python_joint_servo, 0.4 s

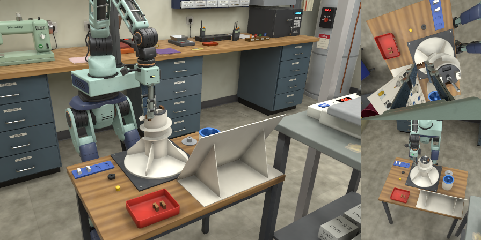R joints 22 26 20 109 -12 46 103, 487 -43 282, 1 0 -100, -99 15 -1, 27. Torso joints 403. Base. Camera 1421 -655 737, -71 58 -40, 63 77 1
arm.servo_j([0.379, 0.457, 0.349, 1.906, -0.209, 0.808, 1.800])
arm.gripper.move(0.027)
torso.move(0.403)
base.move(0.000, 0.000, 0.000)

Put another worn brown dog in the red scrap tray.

arm.servo_j([0.389, 0.696, 0.299, 1.642, -0.272, 0.814, 1.754])
arm.gripper.move(0.015)
